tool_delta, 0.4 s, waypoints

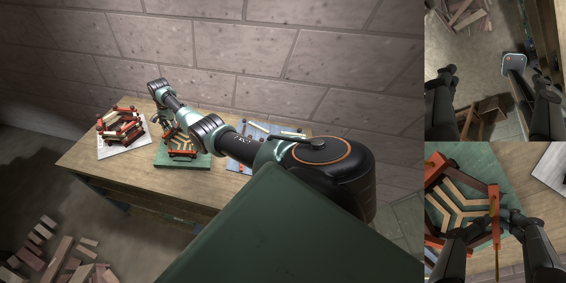R -210 603 579, 0 100 0, -83 0 56, 9, tips 0 -13 145, 12 13 146, -12 13 146. L -479 242 -96, 0 100 0, 71 0 71, 126, tips 0 75 145, 12 -74 147, -12 -74 147. Base. Head -45 50. Camera 1564, 0 77 64, 100 0 0

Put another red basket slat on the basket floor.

R500500514500500499503t500497500i500502500m500502500 L500500500500500500500 B500500500 E501500
